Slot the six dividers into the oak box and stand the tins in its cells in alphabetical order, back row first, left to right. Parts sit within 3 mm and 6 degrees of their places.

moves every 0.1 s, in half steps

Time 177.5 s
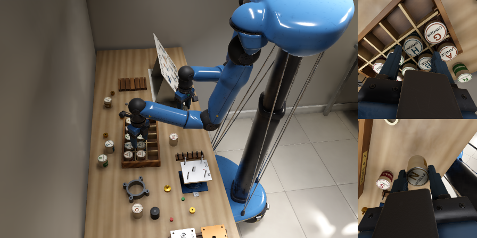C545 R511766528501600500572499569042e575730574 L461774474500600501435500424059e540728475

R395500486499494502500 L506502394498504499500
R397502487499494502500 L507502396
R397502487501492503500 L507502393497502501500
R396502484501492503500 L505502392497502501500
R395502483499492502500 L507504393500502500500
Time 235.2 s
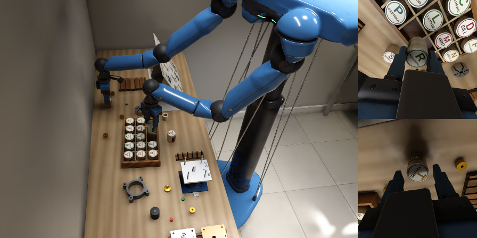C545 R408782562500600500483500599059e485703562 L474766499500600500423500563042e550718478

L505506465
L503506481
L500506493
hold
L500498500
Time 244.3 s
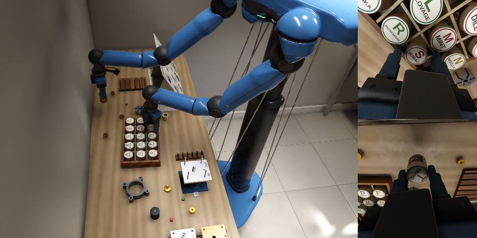C545 R406763550500600501469500595042e485703557 L473782509500600500422500563059e547715482

R534494420500438500500 L508450477
R541496424500438500500 L517458451
R543500428498438499500 L520476425
R542500430498436499500 L518492405
R545500436500436500500 L514500395
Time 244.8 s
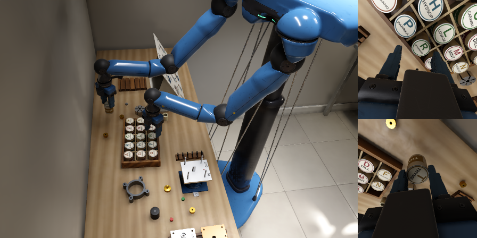C545 R418762527500600500416500555042e494709549 L477773490500600500422500563059e554720475

R551500447500438500500 L516502394
R560500462500438500500 L521500397
R568500475500438500500 L528500400
R577498487501438498500 L535500401
R581498495501438498500 L535500401
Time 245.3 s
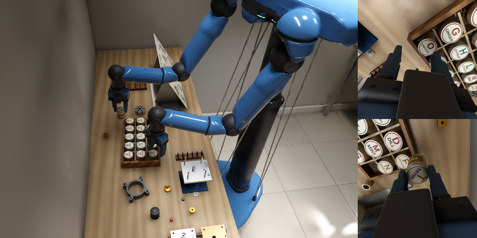C545 R436762519499600501400500497042e508718547 L484773462500600500422500563059e562724465

R584502499498438499500 L533500400
R583506501498438499500 L533500400
R582512498501436498500 L533500400
R584514499501438498500 L533500400
R582512502500440500500 L534500406
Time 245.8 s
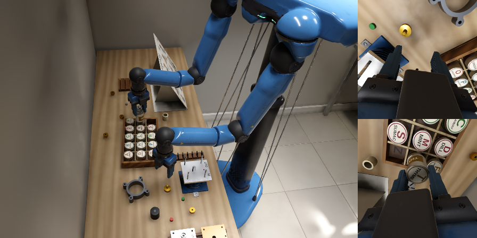C545 R460765519499600500420500441042e527727552 L493773433500600501422500563059e568726457

R577510506500446500500 L536498414
R559506516501462498500 L538498444
R540502523501480498500 L538500474
R520502517 L523500491
hold
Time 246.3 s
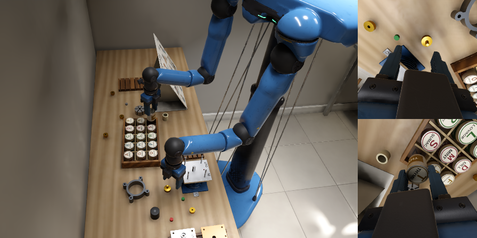C545 R472766523499600501437500423042e540730558 L501773423500600500422500563059e573727455

hold
R498500499500500500500 L499502502
R500502500
R501518503498498499500
R501538503
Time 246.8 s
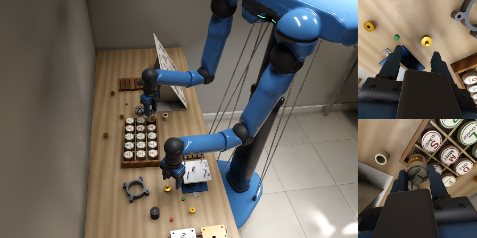C545 R471769523500600500437500422042e540730558 L501773423500600500422500563059e573727455

R499554502
R500560500499500502500
R500550500
R500534500
R500516500
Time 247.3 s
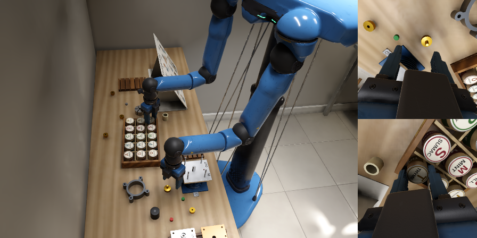C545 R471782523500600500437500422042e542730559 L501773423500600500422500563059e573727455

R503504499
hold
hold
R500500500498500499517
hold
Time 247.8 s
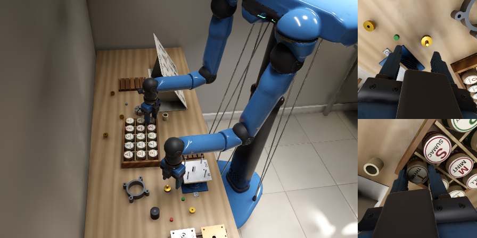C545 R471782523500600499437499422042e543730559 L501773423500600500422500563059e573727455

hold
hold
hold
R500500500
R500496500
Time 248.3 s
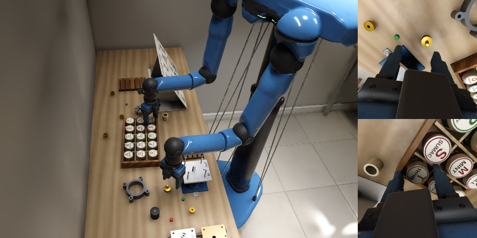C545 R471782523500600499438499422059e543730559 L501773423500600500422500563059e573727455

R500480500
R497460505502500501535
R481452523501500510500
R463452543499500521500
R451460559497500527500
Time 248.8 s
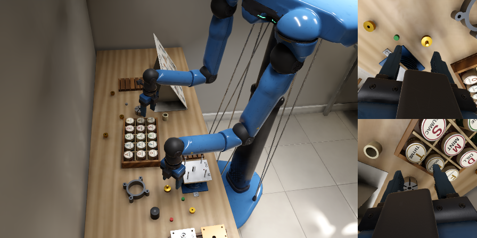C545 R466771529489599499438492422065e543730560 L501773423500600500422500563059e573727455

R444468569497500531500
R442474572497500534500
R440474571499500535500
R443476568500500533500
R447478561500500531500
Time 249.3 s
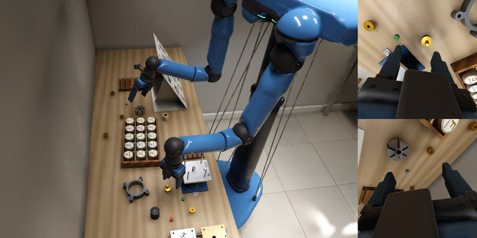C545 R449764549459591496444472422094e549730563 L501773423500600500422500563059e573727455

R460482548499500523500
R471488534499500516500
R484494518499500509500
hold
hold
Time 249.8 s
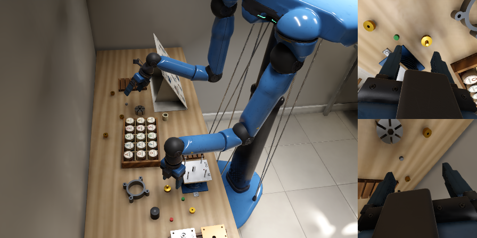C545 R444762555450587495447466422094e551730563 L501773423500600500422500563059e573727455

hold
hold
L481500514
L462500530
L442500546
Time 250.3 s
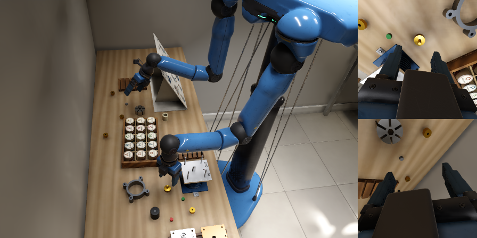C545 R444762555450587496447466422094e551730563 L495773427500600500422500563059e570726455

L430500557
L422500562
L421500564
L421500564
L422500562
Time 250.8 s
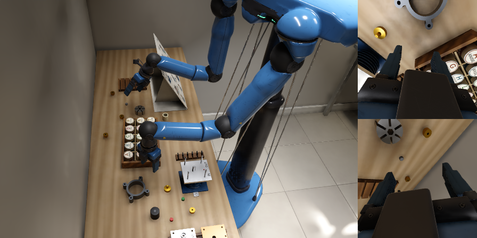C545 R444762555450587496447466422094e551730563 L474774445501600500422501563059e554720457

L421500564
L421500564
L425500561
L430500557
L445500546
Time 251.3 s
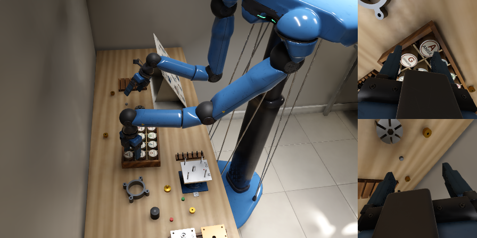C545 R444762555450587496447466422094e551730563 L453774462501600500422501563059e534707463

L462498530
L481498514
R503498499
L500498500500502500500
hold
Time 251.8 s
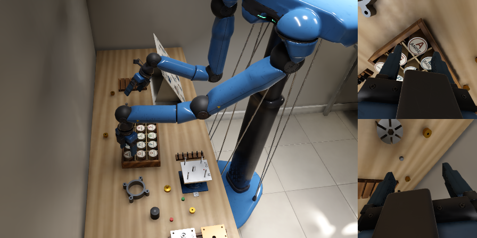C545 R444761555450587496447466422094e551730563 L450774465501600500423501563059e528701465

L500500500
hold
hold
hold
L503498499
hold
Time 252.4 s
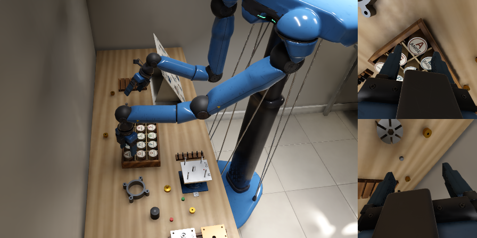C545 R444762555450587496447466422094e551730563 L450774465501600500423501563059e528701465

L501500498
hold
hold
L498510499502496501500
L498524496502494501500
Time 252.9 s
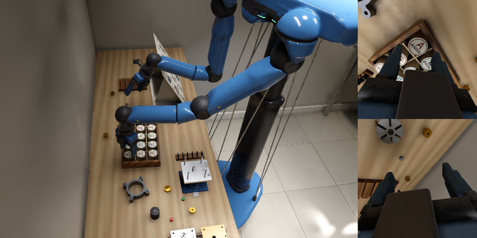C545 R444762555450587496447466422094e551730563 L450775464500600500422500562059e528701465

L498532496499494502500
L498536499
L500530500500498500500
L500522500
L500512500
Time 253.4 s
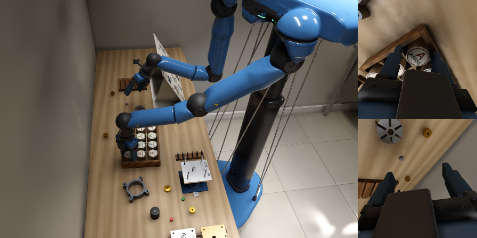C545 R444762555450587496447466422094e551730563 L449783464500600500420500560059e524697464

hold
hold
L500500500500500500474
hold
L500498500
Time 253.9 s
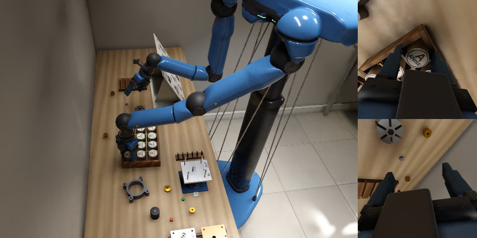C545 R444762555450587496447466422094e551730563 L449784464500600500420500560059e523696464

hold
hold
hold
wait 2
L502498501
L502494501500502500500
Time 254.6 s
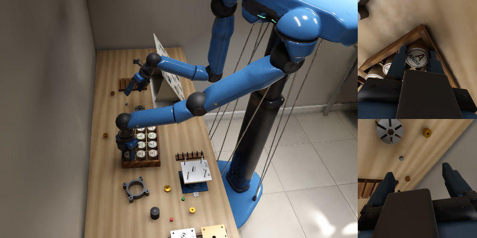C545 R444762555450587496447466422094e551730563 L449784464500600500420500560042e524697464

L502494501500510500500
L503498502500516500500
L503502502500512500500
L502504501
hold
